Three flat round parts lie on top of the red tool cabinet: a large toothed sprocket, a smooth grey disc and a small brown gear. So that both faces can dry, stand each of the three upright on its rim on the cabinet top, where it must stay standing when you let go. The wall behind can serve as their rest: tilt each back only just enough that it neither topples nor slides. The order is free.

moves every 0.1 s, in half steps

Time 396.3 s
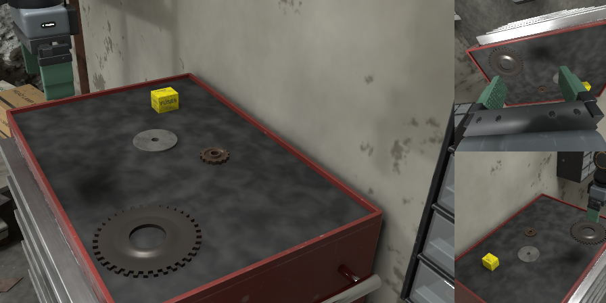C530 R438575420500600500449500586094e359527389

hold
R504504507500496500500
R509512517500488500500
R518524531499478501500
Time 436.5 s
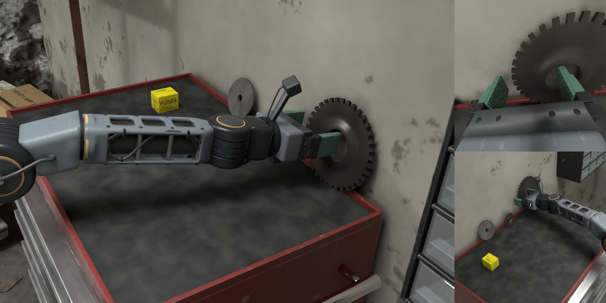C530 R544612455584517551552500414089e421599405

hold
hold
R496500499
R493500496
R491496495
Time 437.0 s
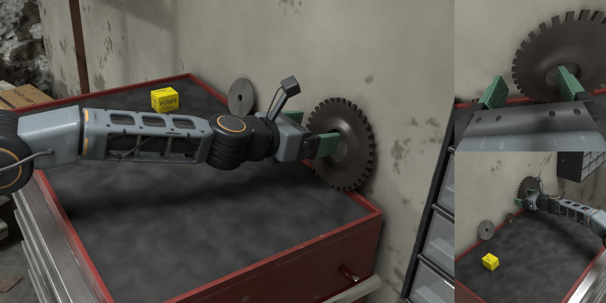C530 R543612455584517551552500414089e421594405

R490498493
R487498493
R484496490
R483496489
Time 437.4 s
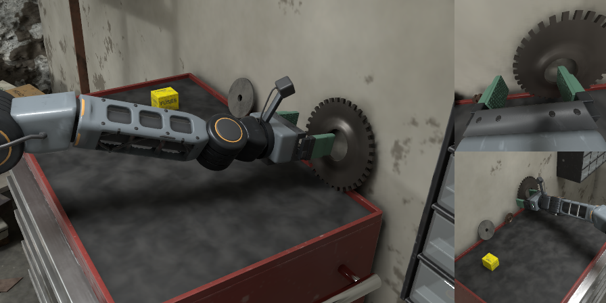C530 R541612453584517551552500414089e419585404

R479494488
R459480477
R440464464
R434450462
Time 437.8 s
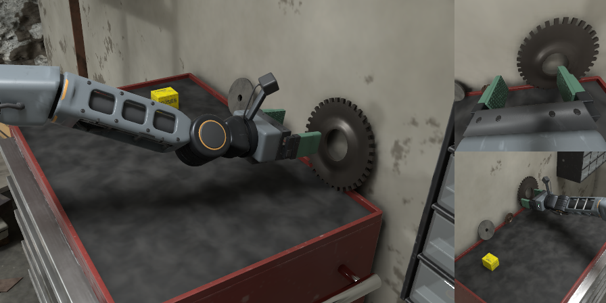C530 R532607448585516551551500414089e414569402

R441452466
R456462477
R473474485
R489488495
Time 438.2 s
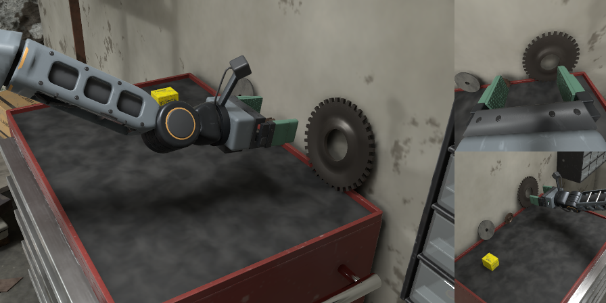C530 R522599442585517551551500414089e405555398

hold
R500500500
hold
R499500501500500500460
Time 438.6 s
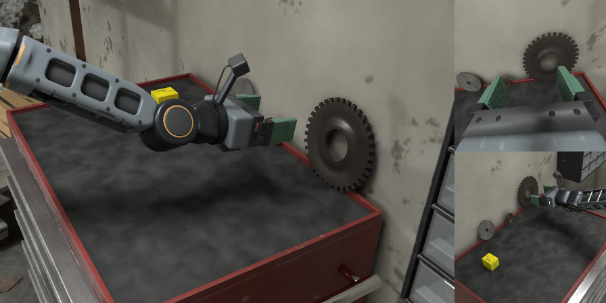C530 R522599442584517551552500414089e405555398

R495504514500498500460
R491506530500496500460
R485510550499494501500
R479514568497492503460
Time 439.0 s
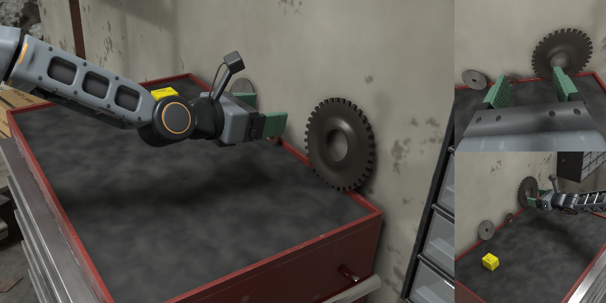C530 R519600450583518554554500416072e405555400

R471520588497490503460
R463524605497488503460
R457526614497486503460
R454528617497486503460
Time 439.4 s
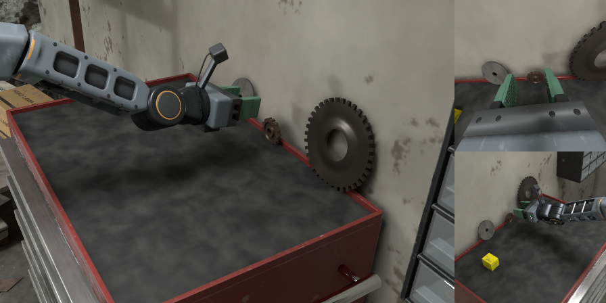C530 R511606473577521561562499422049e404557409

R454524617497486503460
R456524615497486503460
R461542604499486501460
R475562590500488503467
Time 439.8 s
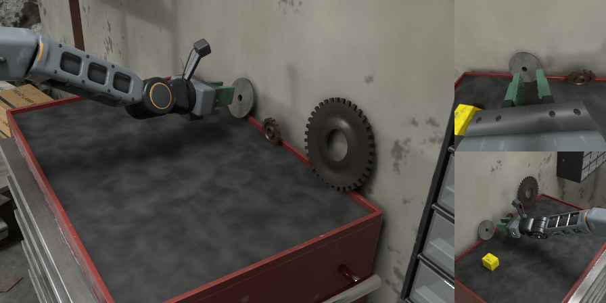C530 R501614497570523568570499428019e403564419

R497558569501492501500
R517540552501494501500
R522522535
R522510521
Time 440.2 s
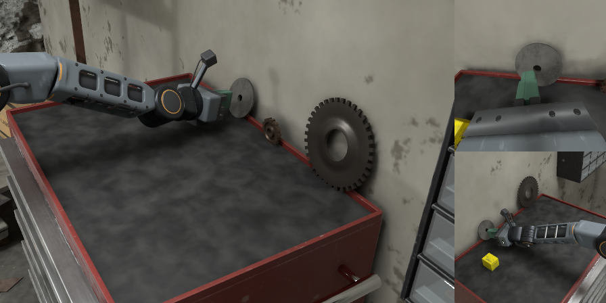C530 R504622508567524570572500431000e406578426

R513502510
R506502503
R503500500
hold
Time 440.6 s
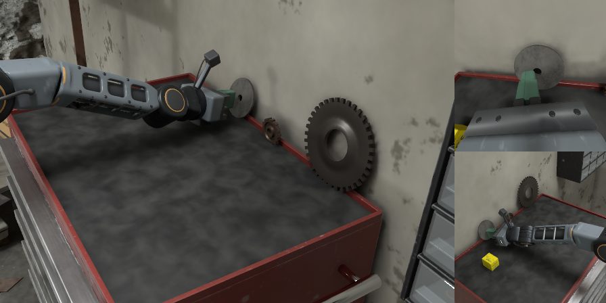C530 R505622509567524570572500431000e407581427

hold
hold
R507502504
R511504508
R513504507
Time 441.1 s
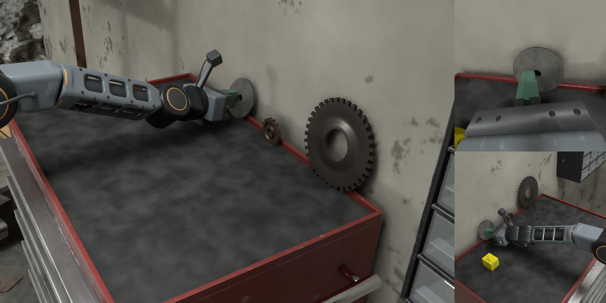C530 R507622510567524570572500431000e408584427

R510498504
R507496504
R507498504
R507500504
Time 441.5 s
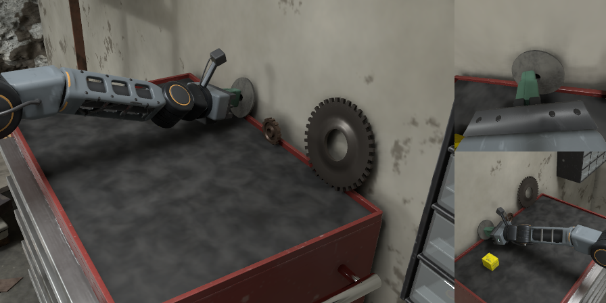C530 R508622511567524570572500431000e409588428

R506502503
R504502501
hold
hold
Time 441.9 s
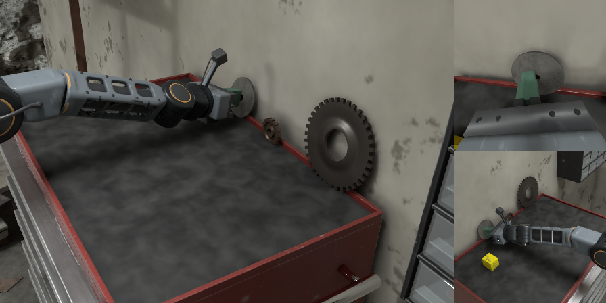C530 R509622511567524570572500431000e409589428

R499502499
R493502496500500500540
R487500493500500500540
R484494488500500500540
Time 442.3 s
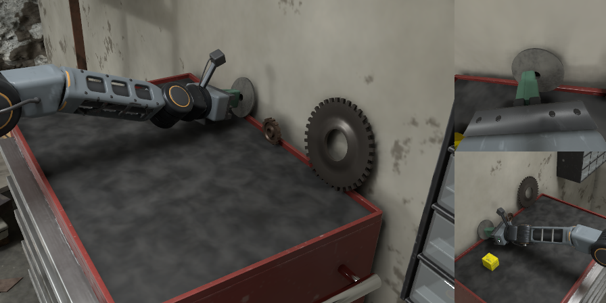C530 R508622510567524570572500431000e408585427

R483492486500500500540
R481490485500500500540
R468480475500500500540
R454464461500500500540
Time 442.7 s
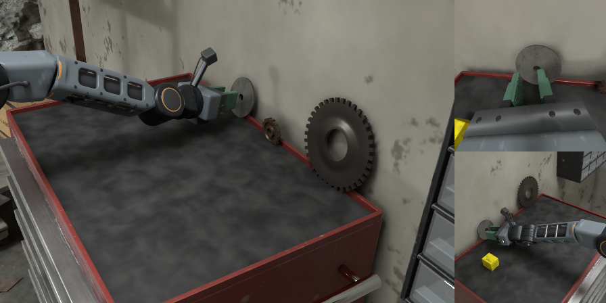C530 R503619506567524570572500431031e405575425

R447452457500500500540
R450450460500500500540
R461458471500500500540
R474468481500500500535
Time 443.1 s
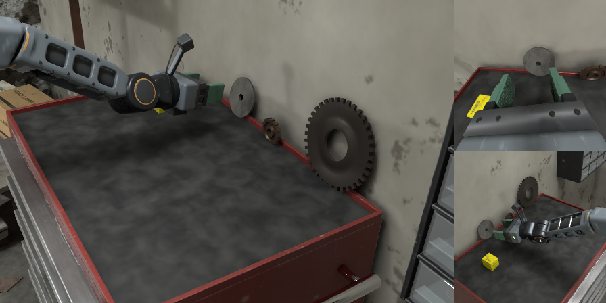C530 R492609497568523570572500430067e398557419

R489484492
R497496497
hold
hold
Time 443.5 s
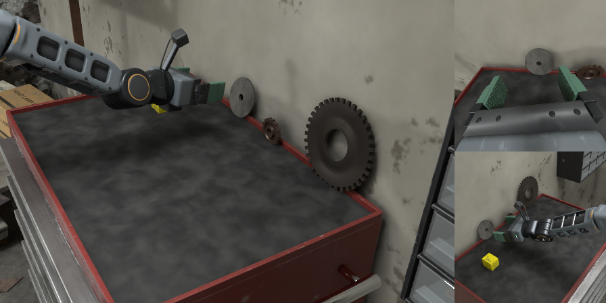C530 R491607496568523570572500430093e396555418

hold
hold
hold
hold
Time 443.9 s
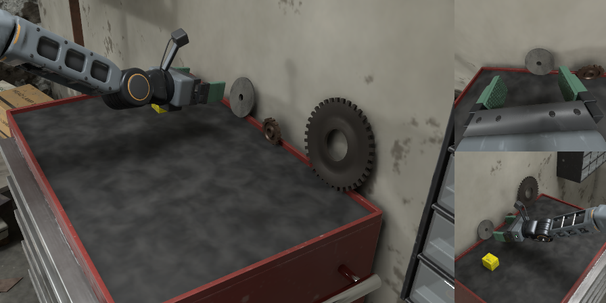C530 R491607496568523570572500430093e396555418

hold
hold
hold
hold
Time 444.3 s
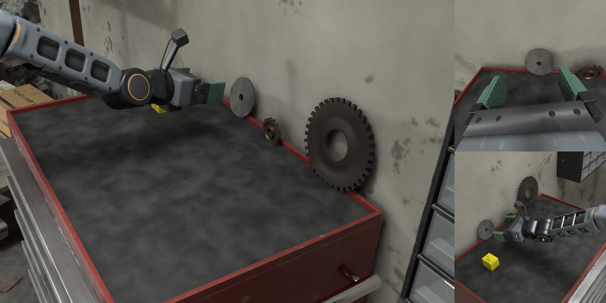C530 R491607496568523570572500431093e396555418

done
